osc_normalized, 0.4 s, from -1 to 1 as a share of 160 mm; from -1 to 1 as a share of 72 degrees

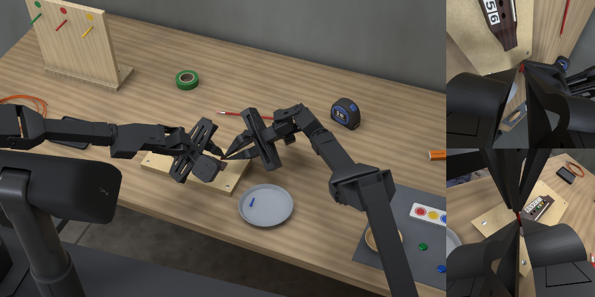R 456 23 61, -30 78 -55, 63 59 51, 3. L 429 35 79, 52 -45 -73, 62 -39 68, 14. Camera -628 -434 1314, 64 28 -72, 32 -94 -8

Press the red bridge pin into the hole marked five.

[0.002, 0.000, 0.001, 0.000, 0.000, 0.000, 1.00, 0.004, -0.006, -0.003, -0.001, -0.002, -0.001, 1.00]
